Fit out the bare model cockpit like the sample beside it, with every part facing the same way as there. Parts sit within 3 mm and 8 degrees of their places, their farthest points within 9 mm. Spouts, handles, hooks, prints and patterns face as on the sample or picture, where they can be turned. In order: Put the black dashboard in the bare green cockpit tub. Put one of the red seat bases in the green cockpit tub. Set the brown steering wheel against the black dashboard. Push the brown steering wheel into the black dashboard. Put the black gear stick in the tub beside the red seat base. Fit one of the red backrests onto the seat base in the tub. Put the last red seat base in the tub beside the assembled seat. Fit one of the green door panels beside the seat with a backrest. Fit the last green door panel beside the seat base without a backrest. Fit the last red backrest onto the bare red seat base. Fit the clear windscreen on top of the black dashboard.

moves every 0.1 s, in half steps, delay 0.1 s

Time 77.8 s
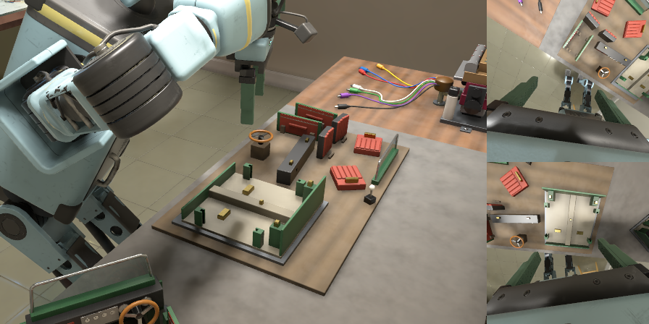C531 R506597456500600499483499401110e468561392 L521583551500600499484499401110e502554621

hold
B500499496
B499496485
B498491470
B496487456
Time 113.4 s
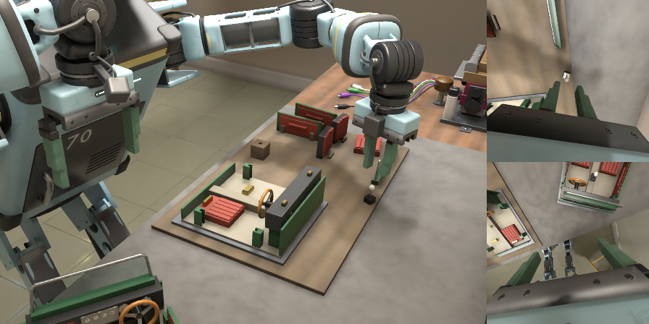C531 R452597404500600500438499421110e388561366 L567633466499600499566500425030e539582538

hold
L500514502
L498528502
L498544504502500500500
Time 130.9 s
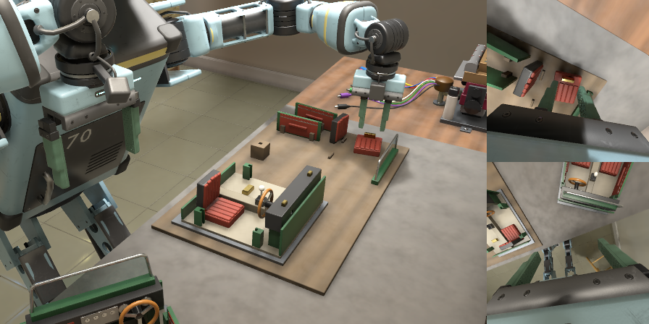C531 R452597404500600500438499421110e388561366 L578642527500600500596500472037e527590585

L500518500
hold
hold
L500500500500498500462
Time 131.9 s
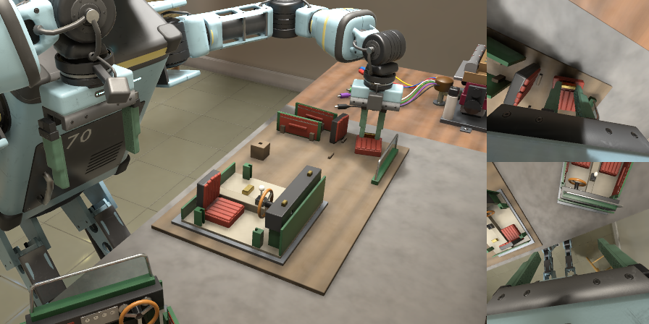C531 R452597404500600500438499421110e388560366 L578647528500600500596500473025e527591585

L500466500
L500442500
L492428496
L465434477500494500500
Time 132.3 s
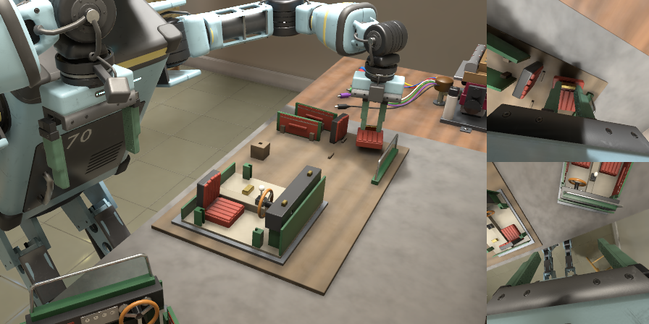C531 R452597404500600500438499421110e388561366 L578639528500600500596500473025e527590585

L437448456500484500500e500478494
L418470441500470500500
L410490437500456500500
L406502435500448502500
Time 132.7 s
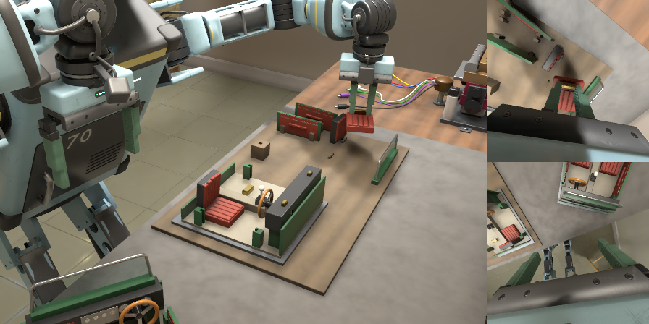C531 R452597404499600500438499421110e388561366 L566628519501600500599499485025e527586584

L406504435500446502500
L406502435500446502500e515482468
L408502435500444502500e517478461
L408502435500444502500e520478451
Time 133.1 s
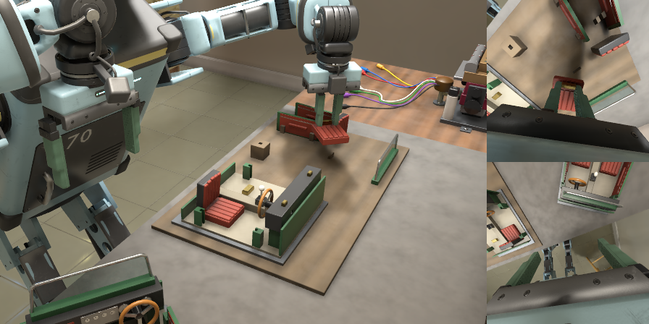C531 R452597404500600500438499421110e388560366 L545628504501600501597499524025e530583579

L408502435498446500500e518472443
L408500435498446500500
L408500437500446502500
L410502437500446502500
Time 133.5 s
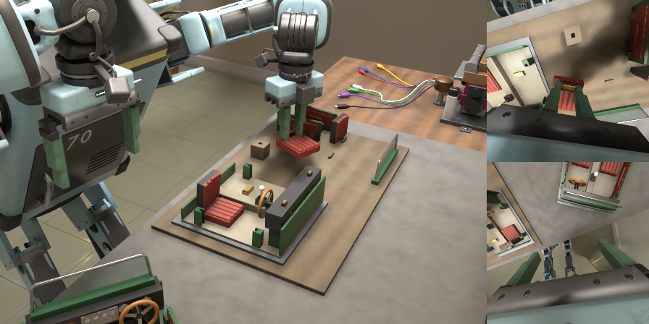C531 R452597404499600500438499421110e388561366 L525628490501600500579499561025e534577566

L412504437500448500500e509466410
L420506443500460500500e501464412
L431508452498476500500
L457516469498488502500
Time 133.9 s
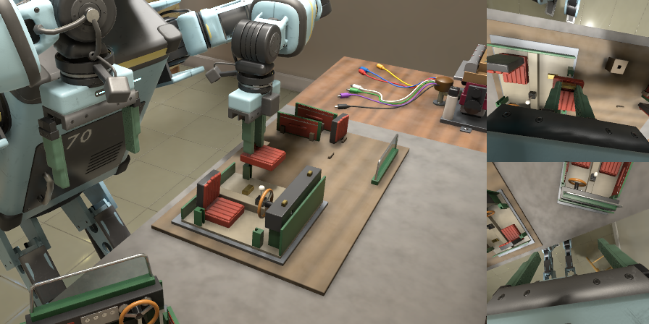C531 R452597404500600500438499421110e388560366 L506629476500600501552499585025e536570547

L480520485
L494514496
hold
hold
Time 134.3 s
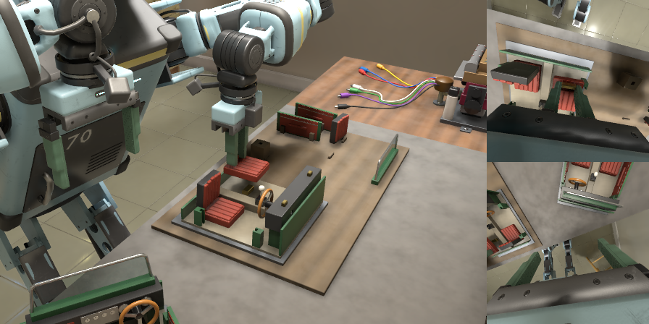C531 R452597404499600500438499421110e388561366 L500632472499600500548500588025e536570539

L498510498500504500500
L498520498500508500500
L498524498500506500500
L498522500
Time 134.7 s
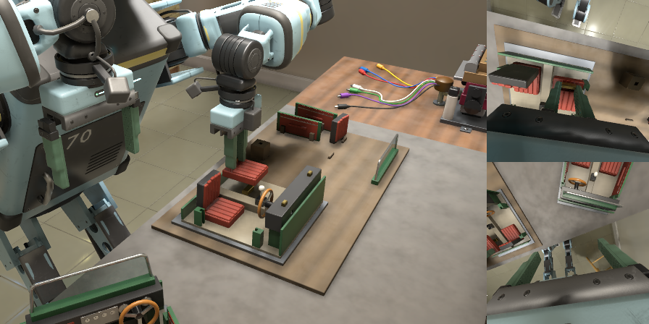C531 R452597404500600500438499421110e388561366 L499635471500600500550500586025e536571539

L500522500
L500522500
L500522500
L500520500
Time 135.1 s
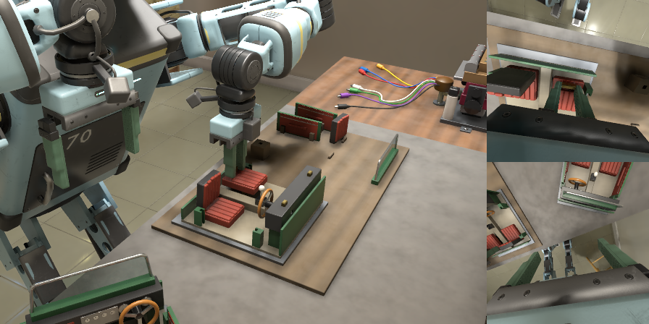C531 R452597404500600500438499421110e388561366 L499640471499600500551500586025e537574538

L500520500
L500520500
L500520500
L500524500
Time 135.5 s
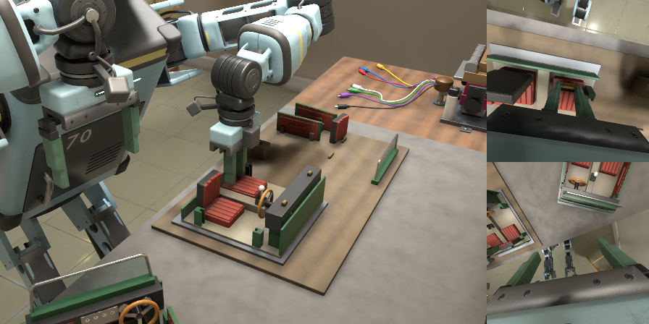C531 R452597404500600500438499421110e388561366 L499643471500600500551500586025e537576537

L500526500
hold
hold
L500514500e500502498
L500506500500502500510e500498500
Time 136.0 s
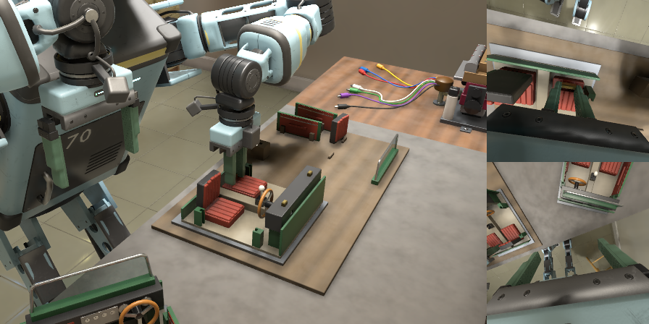C531 R452597404500600500438499421110e388561366 L499643471500600500551500586025e538576537

L500504500e500498500
hold
hold
L500502502
hold
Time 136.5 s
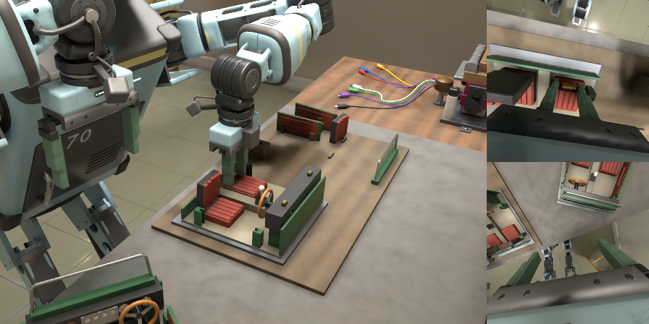C531 R452597404500600500438499421110e388561366 L499643471500600500552500586035e537575537

hold
L500488502
L502472504
L513460518
L525458539
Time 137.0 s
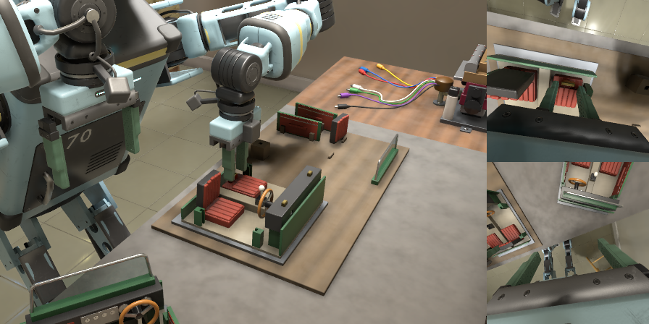C531 R452597404500600500438499421110e388561366 L499639472500600500552500586035e537574538

L540470565
L553484586500502500485e488516616
L561492594e480526627
L561492594502502500500e472532621
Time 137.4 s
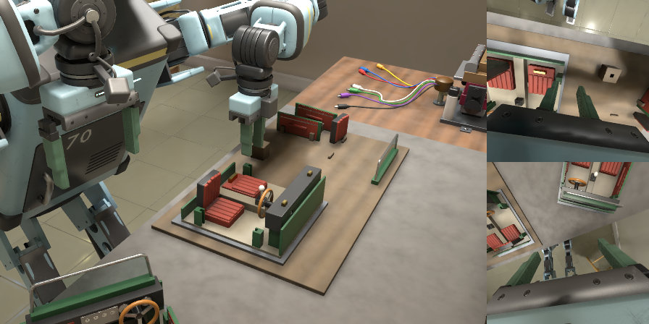C531 R452597404500600500438500421110e388561366 L509634487500600499552501585035e536574557

L561492594502502500500e462536615
L561494594502504500500
L561492596
L561492594500502498500
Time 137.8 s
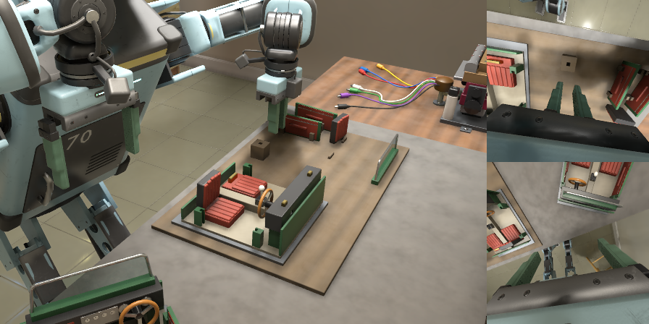C531 R452597404500600500438500421110e388561366 L523632509499600500554501584020e528583583

L561492594500502498500
L563492594
L563492594502502500500
L561494592502504500500
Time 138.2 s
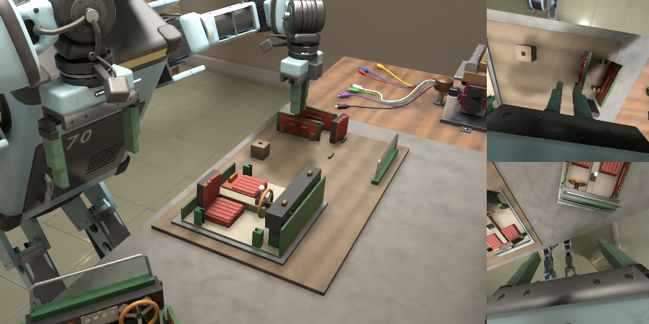C531 R452597404500600500438500421110e388561366 L536630530500600499555501584020e515593600

L555496584
L548502570
L533512545
L517518523
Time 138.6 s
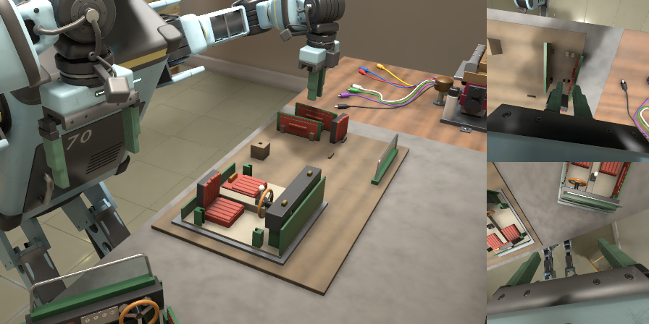C531 R452597404500600500438500421110e388561366 L547630547499600500556501583020e507598607

L508514508
L502504502500500498500
L500500498
hold
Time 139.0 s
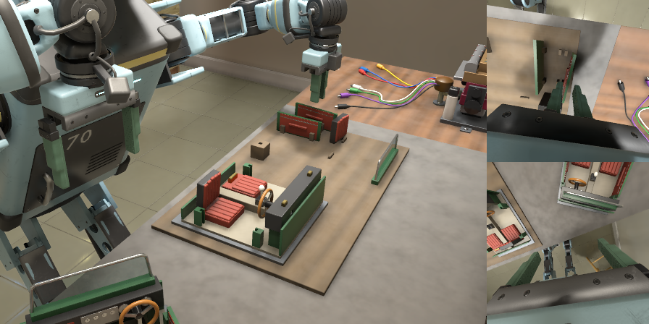C531 R452597404500600500438499421110e388561366 L548632549500600500556500583020e505599609

hold
hold
L498512502
L498524504
L498534504500498500500
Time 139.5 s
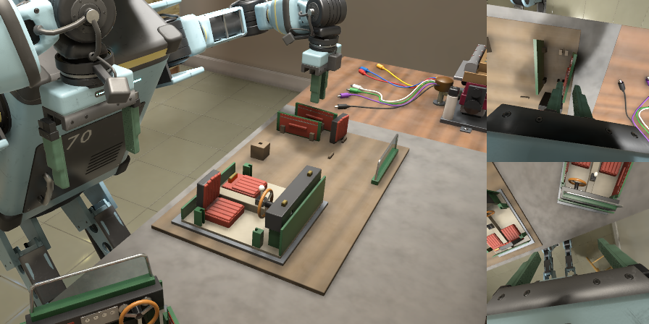C531 R452597404500600500438499421110e388561366 L548633549500600500556500583020e505599609

L498538504
L498534502
L500526500
L500514500
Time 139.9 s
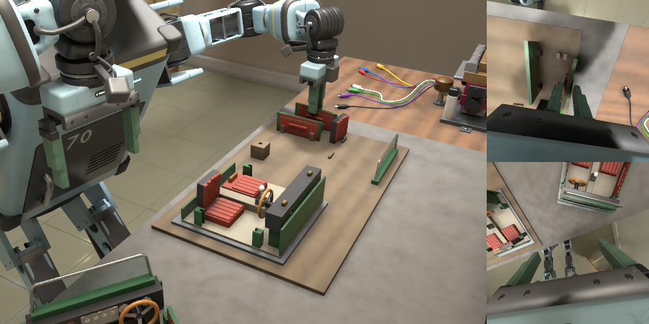C531 R452597404500600500438499421110e388561366 L547641550500600500556500583020e502600610

L500504500500500502500
hold
L500500500500500500480
L500500500
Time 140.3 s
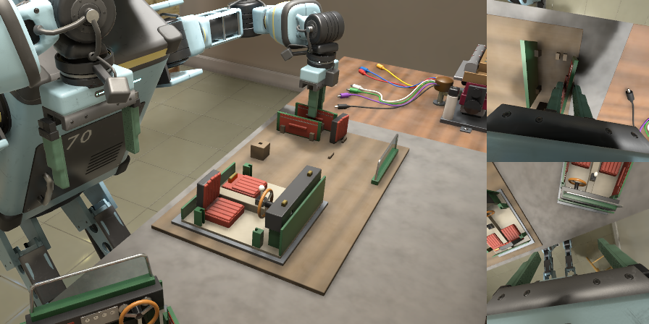C531 R452597404500600500438499421110e388561366 L547643550499600500556500583020e502600610

hold
hold
hold
hold
L500484500
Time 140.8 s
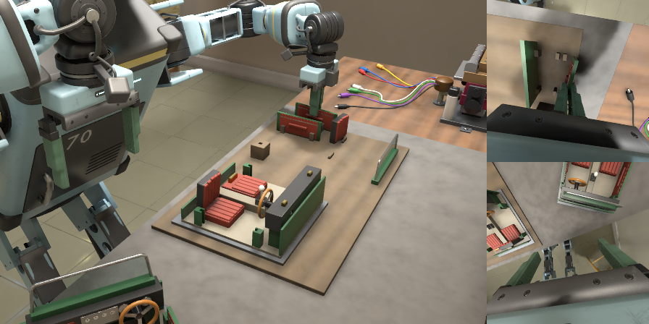C531 R452597404500600500438499421110e388561366 L547643550500600500556500583004e502600610

L500466500
L500444500
L498428496
L489422474502504500500
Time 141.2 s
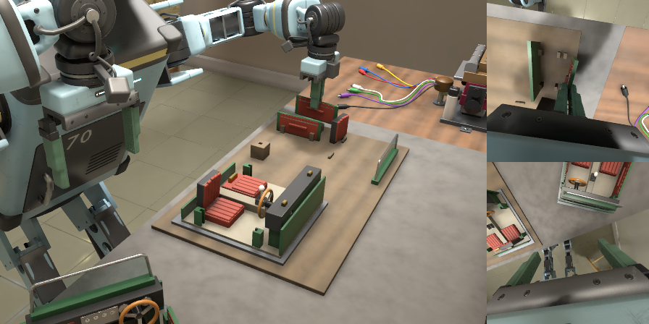C531 R452597404500600500438499421110e388561366 L547636550500600500556500583004e503600610

L478428447502512500500
L466450423502532500500
L459472409500552500500
L459486407500564500500e546464449
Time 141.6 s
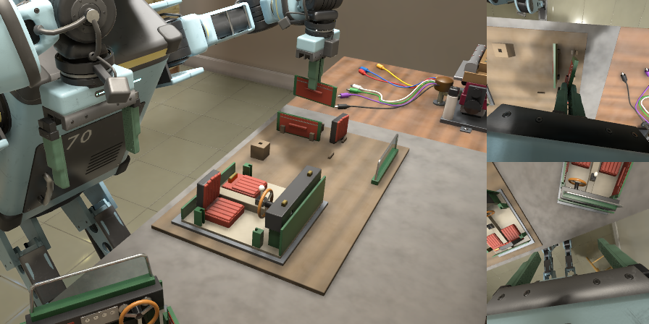C531 R452597404500600500438499421110e388561366 L543621539500600501565499576004e512594603

L461492411500572502500e544458447
L461492413500574502500
L461492415500574500500
L461492413498574500500
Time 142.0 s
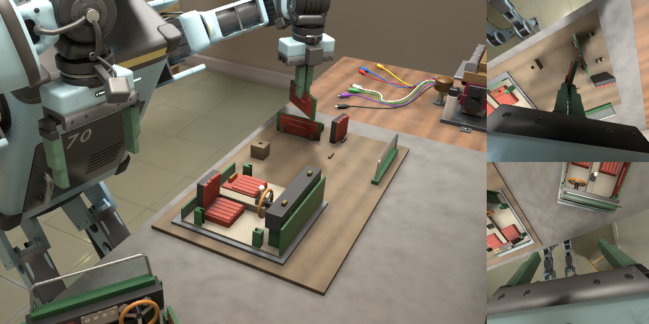C531 R452597404499600500438499421110e388561366 L534618519500600501595500532004e523585591

L461492413498574502500
L463492413500574502500
L463492413500574500500e529466413
L463492413500574500500
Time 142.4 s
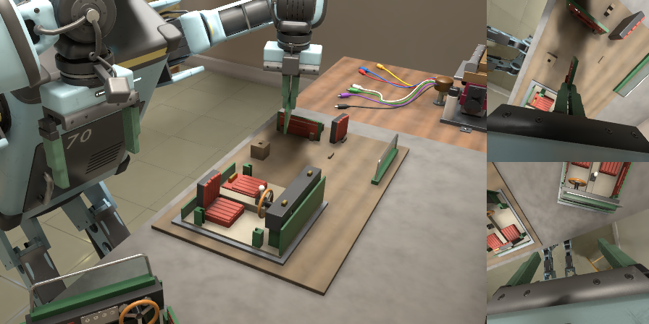C531 R452597404499600500438499421110e388561366 L526616499500600501597500476004e531579573

L461490415500574500500
L461492413498574502500
L463492413498574502500e509484406
L463492413500574500500e503484404
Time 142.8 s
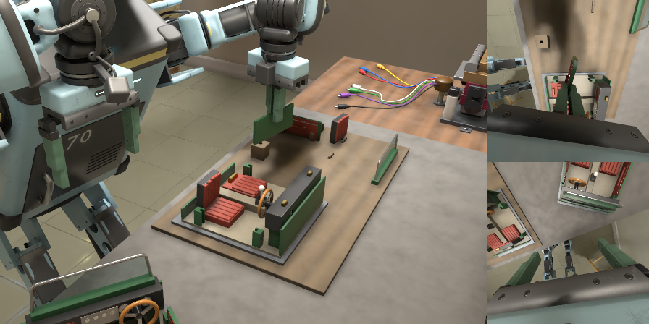C531 R452597404500600500438499421110e388561366 L517615480500600501569500427004e536573553

L461490413500574500500e497488400
L461492411500574500500e493496402
L463492411498574500500e485496403
L463492413500574500500e481502405
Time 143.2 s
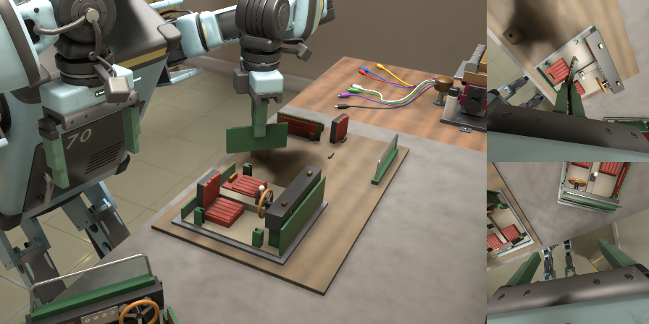C531 R452597404500600500438499421110e388560366 L508613460500600501518501402004e535571531

L461494413500574500500e475504405
L461514411500564500500e471508409
L465538417500550500500
L478558449498530500500
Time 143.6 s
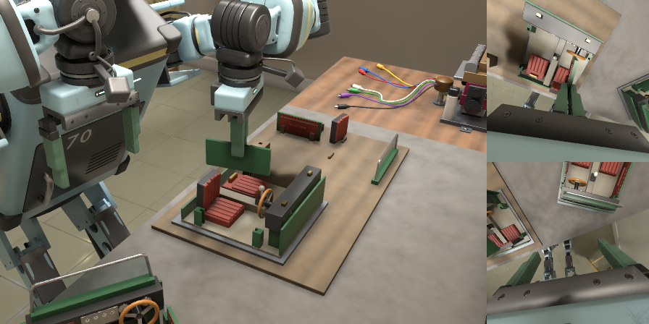C531 R452597404500600500438499421110e388561366 L500613440500600501466501406004e530571509

L493572482498512500500
L500560498
L502540500
L500520500500500500500
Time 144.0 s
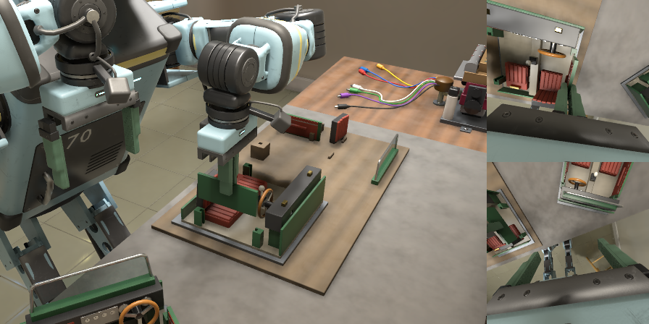C531 R452597404499600500438499421110e388561366 L497626433500600500453500412004e529579503

L500508500
hold
hold
L502508500500500502500
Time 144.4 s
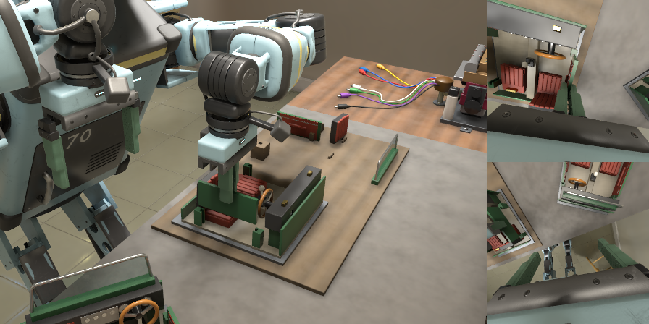C531 R452597404500600500438499421110e388561366 L497629433500600500453500412004e529580503

L504516500
L504520500
L500518500
L500512500
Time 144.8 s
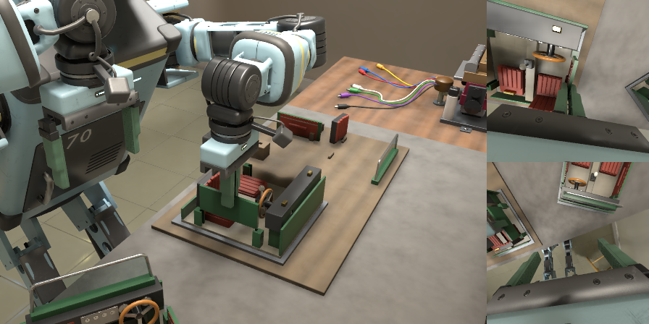C531 R452597404500600500438499421110e388561366 L497632433499600500453500412004e530582503

hold
hold
L500516500
L500528500
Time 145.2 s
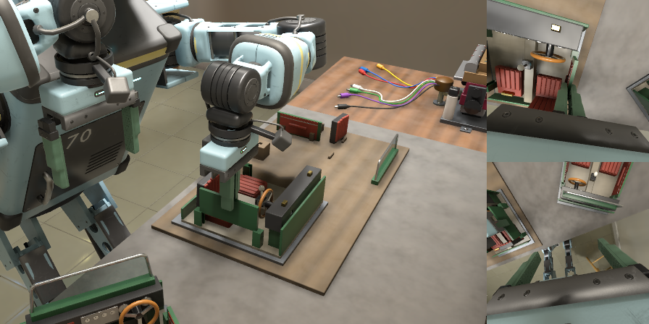C531 R452597404500600500438499421110e388561366 L497633433499600500453500412004e530583503

L500534500
L502538500
L502538500
L500536500e502514500
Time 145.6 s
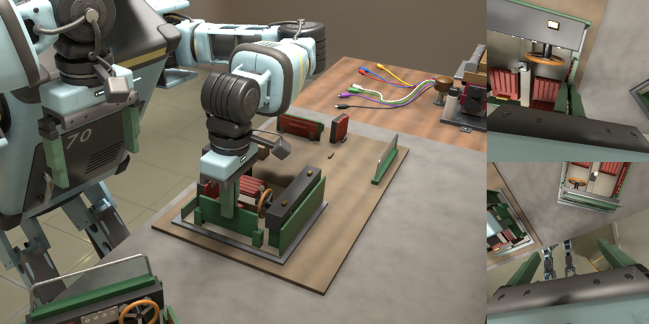C531 R452597404500600500438499421110e388561366 L497638433499600500453500412004e530585503

L500526500e502506502
hold
hold
hold
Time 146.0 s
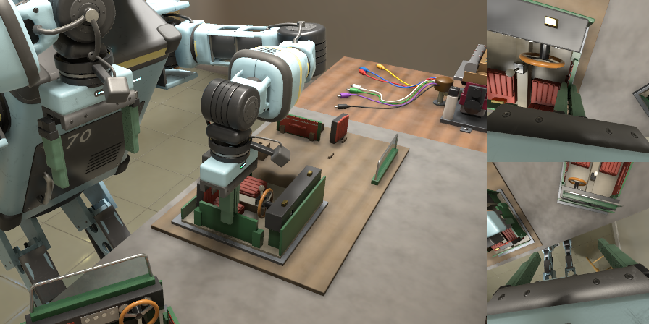C531 R452597404500600500438499421110e388561366 L497640433499600500453500412004e530586503

L500510500
L500504500500500500514
L500502500
hold
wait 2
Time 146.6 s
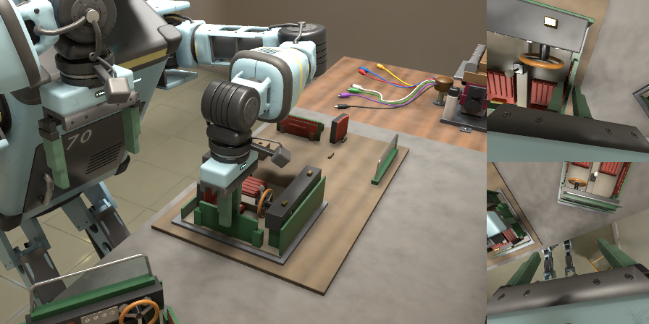C531 R452597404500600500438499421110e388561366 L497640433499600500453500412018e530586503

hold
L500484500
L502464504
L505448516
L513444534500500500503
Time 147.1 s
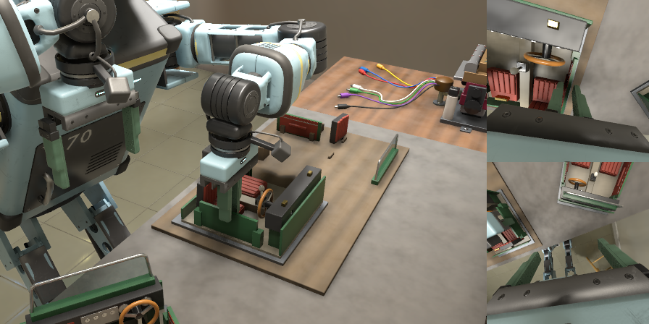C531 R452597404500600500438499421110e388561366 L497636434499600500453500412018e530584503

L526464567
L537488597
L543502609e533504611
L543504611e524504617
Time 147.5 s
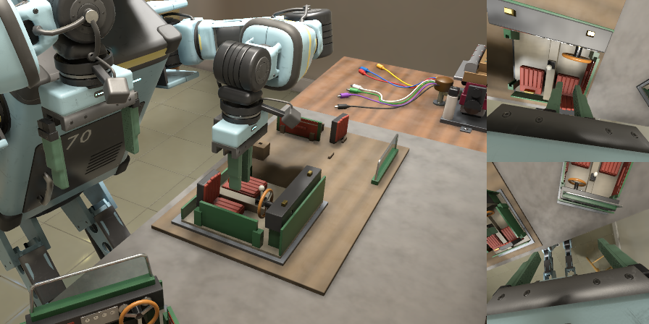C531 R452597404500600500438500421110e388561366 L503628447499600500453499412021e535581517

L541506609e516510619
L541506609e506512620
L543508611
L543506611
